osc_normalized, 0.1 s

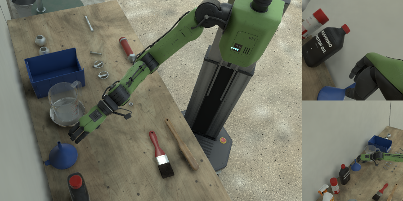R 641 -459 141, 36 -42 -83, 87 -16 46, 26, tips 15 26 124, 21 68 126, 4 66 125, -13 67 122. Camera 1081 -104 1173, -56 -13 -81, -36 93 10

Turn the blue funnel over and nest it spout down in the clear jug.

[0.004, -0.038, -0.001, 0.148, -0.080, -0.105, 0.30, 0.000, 0.000, 0.000, 0.000, 0.000, 0.000, 0.000, 0.000, 0.000, 0.000, 0.000, 0.000]
